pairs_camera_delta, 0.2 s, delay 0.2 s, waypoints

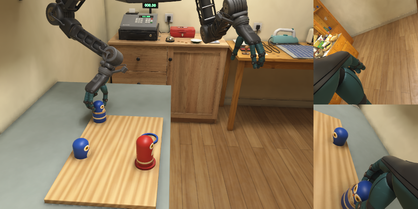R -256 4 1085, -1 88 47, -72 32 -62, 41, tips 15 17 124, 24 74 125, 6 74 125, -10 43 56. L 346 -171 981, -1 89 47, -52 -40 75, 96, tips 15 12 123, 21 -106 124, 4 -106 125, -13 -107 122. Base. Camera 1405, 1 -89 -47

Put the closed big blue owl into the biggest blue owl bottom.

R: position x=+0 y=-2 z=-1 rotation rx=+0.2 ry=-0.2 rz=-0.6 grip=+2 thumb thumb_x=+0 thumb_y=-2 thumb_z=+0 index index_x=+0 index_y=+2 index_z=+0 middle middle_x=+0 middle_y=+2 middle_z=+0 ring ring_x=+0 ring_y=+0 ring_z=+0 | L: position x=+0 y=+0 z=+0 | base forward=+0 left=+0 turn_left=+0.0
